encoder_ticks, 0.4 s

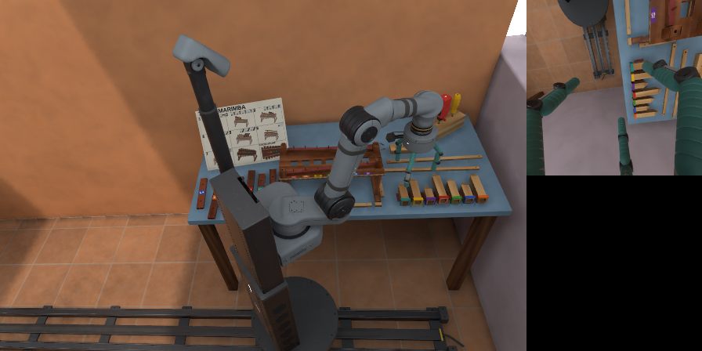R joints 32 -27 10 96 -26 88 -31, 510 -113 294, 0 0 -100, 0 100 0, 128. Torso joints 745. Base. Camera -271 -710 1329, 24 64 -73, 86 -49 -15
2411,1744,2160,3139,1752,3055,1693,128,745,0,0,2048

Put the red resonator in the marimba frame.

2413,1744,2155,3143,1754,3053,1692,128,745,82,-55,2105
